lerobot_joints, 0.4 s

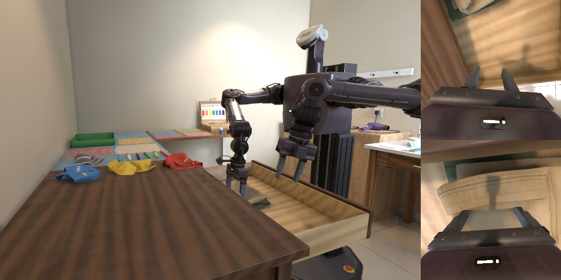R joints 87 6 -115 81 -63 -4 -14, 475 7 43, 9 0 -100, 0 -100 0, 108. L joints 70 74 -66 117 -84 -3 20, 443 297 204, 17 -14 -98, -92 34 -21, 49. Torso joints 614. Base. Camera 957 872 451, -38 -91 -17, -92 39 0
{"right_j1.pos": 87.0, "right_j2.pos": 6.1, "right_j3.pos": -115.4, "right_j4.pos": 81.4, "right_j5.pos": -62.9, "right_j6.pos": -4.5, "right_j7.pos": -13.8, "right_grip.pos": 98, "left_j1.pos": 70.2, "left_j2.pos": 74.1, "left_j3.pos": -66.0, "left_j4.pos": 116.6, "left_j5.pos": -83.9, "left_j6.pos": -3.3, "left_j7.pos": 19.8, "left_grip.pos": 45, "t1.pos": 613.8, "forward.pos": 0.0, "left.pos": 0.0, "turn_left.pos": 0.0}

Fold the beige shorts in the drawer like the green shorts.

{"right_j1.pos": 87.0, "right_j2.pos": 5.6, "right_j3.pos": -115.6, "right_j4.pos": 79.8, "right_j5.pos": -62.6, "right_j6.pos": -4.4, "right_j7.pos": -14.8, "right_grip.pos": 98, "left_j1.pos": 70.2, "left_j2.pos": 74.1, "left_j3.pos": -66.0, "left_j4.pos": 116.6, "left_j5.pos": -83.9, "left_j6.pos": -3.3, "left_j7.pos": 19.8, "left_grip.pos": 45, "t1.pos": 613.8, "forward.pos": 0.2, "left.pos": 0.0, "turn_left.pos": 0.0}
